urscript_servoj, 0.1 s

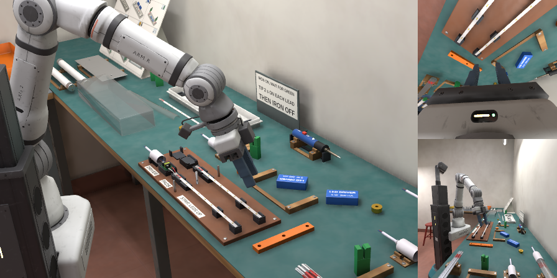R joints 111 16 105 6 38 -13, -128 -528 104, -7 -35 -93, 98 -21 1, 37. Torso joints 305. Base. Camera -1293 -430 761, 90 -1 -43, -5 -100 -8
servoj([1.9378, 0.2722, 1.8384, 0.0991, 0.6688, -0.2190])
rq_move(169)
set_torso([0.305])
set_base([0.000, 0.000, 0.0000])

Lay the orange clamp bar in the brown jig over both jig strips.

servoj([2.0354, 0.3759, 1.6939, 0.2651, 0.7707, -0.7021])
